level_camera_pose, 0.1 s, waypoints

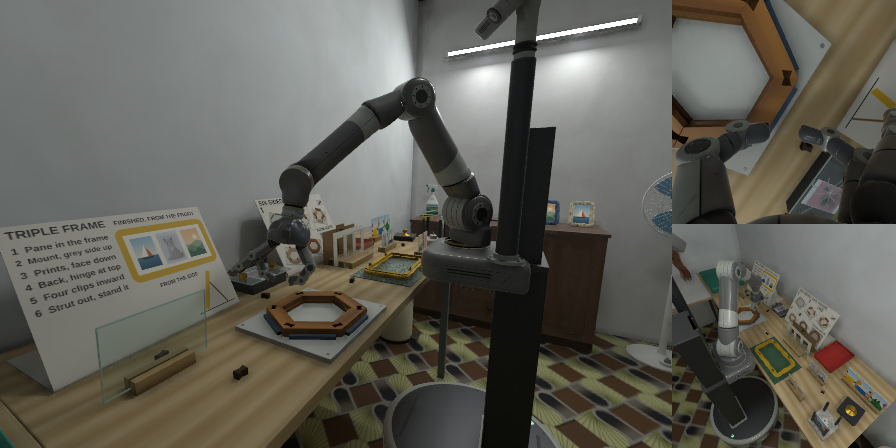R -145 288 806, -16 97 -17, -99 -16 2, 34, tips 0 -29 158, 30 124 157, 0 28 160, -30 125 157. Base. Camera 361, 0 16 99, 100 0 0
R464572452484597483401484502034t500500500i500500500m500500500r500500500 B500500500

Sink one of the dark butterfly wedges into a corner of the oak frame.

R463571453485597483402482488029t500502500m500496500
